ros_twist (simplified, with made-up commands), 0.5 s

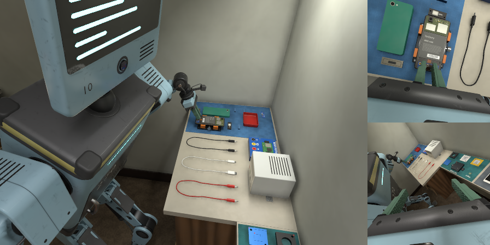R 368 -300 1139, 14 85 -51, 89 -34 -31, 110. L 206 550 853, 42 9 -90, 20 -98 -1, 15. Base. Camera 485 -392 1567, -28 74 -61, 94 35 0

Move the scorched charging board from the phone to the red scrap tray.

right_twist: {linear: {x: 0.000, y: 0.000, z: 0.000}, angular: {x: 0.00, y: 0.00, z: 0.00}}
right_gripper: {position: 0.110}
left_twist: {linear: {x: 0.000, y: 0.000, z: -0.016}, angular: {x: 0.00, y: 0.00, z: 0.00}}
left_gripper: {position: 0.015}
cmd_vel: {linear: {x: 0.000, y: 0.000}, angular: {z: 0.000}}
